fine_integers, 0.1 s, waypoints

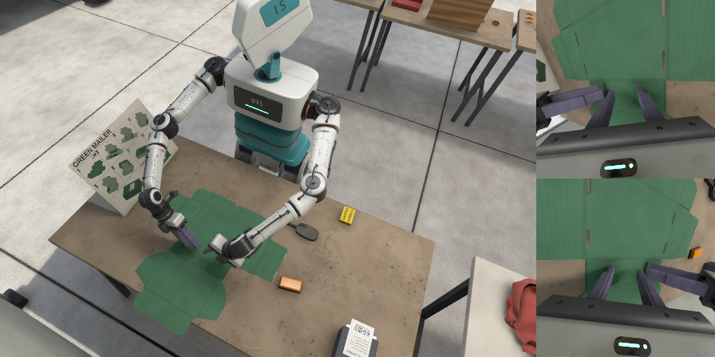R 605 -27 39, 1 53 -85, 0 85 53, 52. L 606 68 39, 1 -53 -85, 1 85 -53, 52. Base. Camera 981 451 1220, -55 -25 -80, -47 88 4
60454,-2672,3940,24,30128,8704,5157,60560,6811,3910,79,30148,-8566,5170,0,0,0

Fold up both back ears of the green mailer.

60462,-3244,5626,35,30250,8346,5170,60556,7389,5599,69,30276,-8281,4892,-12,2,-1
